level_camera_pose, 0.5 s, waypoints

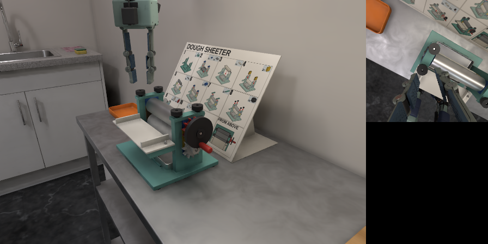R -114 153 673, 0 100 0, 98 0 -22, 36. Base. Camera 1171, -1 40 92, 100 2 0
R471538418500600500598500478036 B500500500

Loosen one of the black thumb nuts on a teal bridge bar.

R469546420500600500597500477036
